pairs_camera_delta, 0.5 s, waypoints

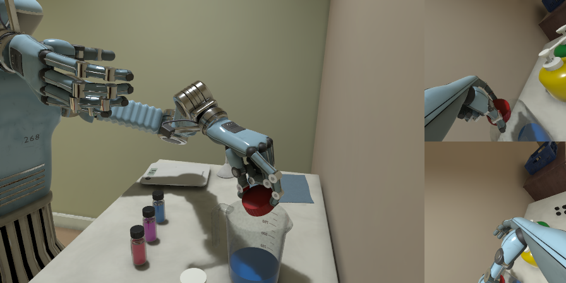R -148 -111 474, 89 -4 45, 41 47 -78, 108, tips 16 23 126, 25 155 127, 7 155 127, -11 156 122, -28 156 103. L 84 99 599, 17 96 21, -65 -4 76, 32, tips 16 -50 128, 17 -128 128, 6 -69 74, -9 -63 62, -21 -62 54. Camera 1224, 0 -95 -32

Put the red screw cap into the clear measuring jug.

R: position x=+0 y=+0 z=+0 | L: position x=+0 y=+56 z=+18 rotation rx=-0.1 ry=+0.0 rz=+0.0 grip=-14 thumb thumb_x=-1 thumb_y=-2 thumb_z=+0 index index_x=+0 index_y=+3 index_z=-1 middle middle_x=+0 middle_y=+1 middle_z=-2 ring ring_x=-1 ring_y=+0 ring_z=+1 little little_x=+1 little_y=+0 little_z=+0
